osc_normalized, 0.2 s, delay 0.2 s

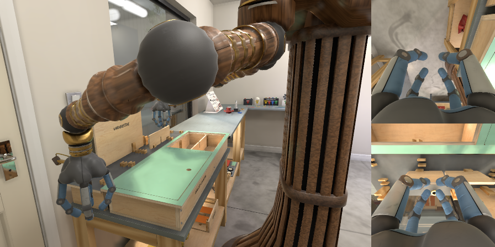R 765 -352 127, 1 0 -100, 72 70 0, 28, tips 0 -24 179, 24 0 179, 0 23 178, -23 0 179. L 562 532 72, 0 0 -100, 71 -71 0, 47, tips 0 33 179, 34 0 179, 0 -33 179, -34 0 179. Base. Camera 77 938 452, 36 -91 -22, -93 -36 -3

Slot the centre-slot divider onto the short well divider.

[0.001, -0.004, -0.108, -0.003, 0.007, 0.000, 0.72, 0.000, 0.000, 0.000, 0.000, 0.000, 0.000, 0.000, 0.000, 0.000, 0.000, 0.000, 0.000, 0.000, 0.000, 0.000, 0.000, 0.000, 0.000, 0.52, 0.000, 0.000, 0.000, 0.000, 0.000, 0.000, 0.000, 0.000, 0.000, 0.000, 0.000, 0.000, 0.000, 0.000, 0.000]
